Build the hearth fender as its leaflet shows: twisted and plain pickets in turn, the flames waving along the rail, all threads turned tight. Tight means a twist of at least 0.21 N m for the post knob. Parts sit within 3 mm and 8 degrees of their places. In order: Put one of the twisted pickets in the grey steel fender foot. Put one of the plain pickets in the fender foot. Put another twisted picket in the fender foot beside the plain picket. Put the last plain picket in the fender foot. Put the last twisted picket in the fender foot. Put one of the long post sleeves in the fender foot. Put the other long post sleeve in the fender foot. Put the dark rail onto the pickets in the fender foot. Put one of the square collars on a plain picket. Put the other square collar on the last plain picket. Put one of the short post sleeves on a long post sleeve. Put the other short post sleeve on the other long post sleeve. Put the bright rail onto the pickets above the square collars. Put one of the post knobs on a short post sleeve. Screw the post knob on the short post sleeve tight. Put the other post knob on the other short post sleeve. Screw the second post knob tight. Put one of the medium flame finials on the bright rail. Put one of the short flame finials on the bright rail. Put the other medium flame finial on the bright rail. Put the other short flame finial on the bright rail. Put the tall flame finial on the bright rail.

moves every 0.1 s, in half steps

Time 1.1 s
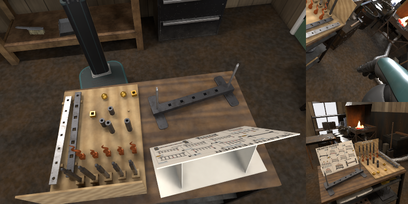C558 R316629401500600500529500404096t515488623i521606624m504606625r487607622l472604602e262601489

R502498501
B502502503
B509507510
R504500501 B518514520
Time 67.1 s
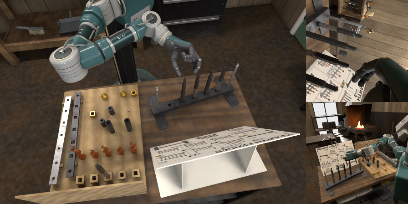C558 R526649374516545412598501518049t515515624i524579626m506579625r490540566l479539560e426625368

Rt500482500i500517500m500518500
Rt500481500i500517500m500518500
Rt500484500i500516500m500518500
Rt500487499i500512499m500513500
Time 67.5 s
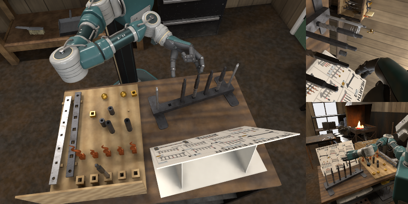C558 R526649374516545412598501518094t515492624i524601625m506602626r490540566l479539560e426625368

Ri500507499
hold
R497498500t500505501i500495501m500498500
R481494482t500511501i500490501m500492500
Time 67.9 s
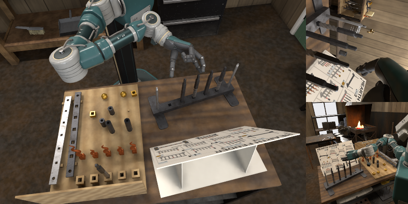C558 R526649374516545412598501518096t515491624i524601626m506605626r490540566l479539560e426625368

R459492461t500513501i500489500m500489500
R436492441t500512500m500489500
R423492432t500511500i500492499m500489500
R417494430t500512500i500489500m500489500
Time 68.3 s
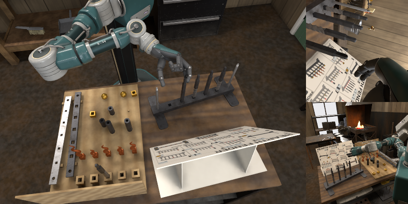C558 R512647361516545412598501518068t515507624i524589625m506591626r490540566l479539560e406628373

R414494431498500499500t500513500i500487500m500488500
R413494432498502499500t500512500i500488500m500488500
R412494434t500510500i500488500m500488500
R411496435498502499500t500509500i500490500m500487500
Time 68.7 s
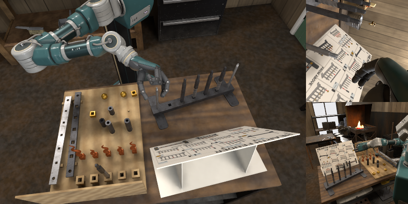C558 R493646346515545412598500517039t515520625i524574625m506576626r490540566l479539560e384633386

R409496434t500505499i500496500m500496499r500500499l500500499e427524570
R411496435497502500500t500499500i500498500m500498500r499500500l501500500e443526565
R412494434497504500500t500499500m500499500l501500500e455520556
R412496434t501511498i499493499m500492498r500500499l500500499e460514552
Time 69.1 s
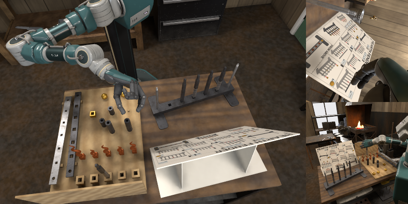C558 R474646331514543411599500515033t515522624i524570625m506571626r490540566l479539559e371637400

R413500432498502499500t500501500i500498500m500498500r501500500l499500500e471508543
R417500427497502500500t500507499i500496499m500496499e481506530
R423502422497504500500t499496501i501502500m500502501r500500501l500500501
R433508415
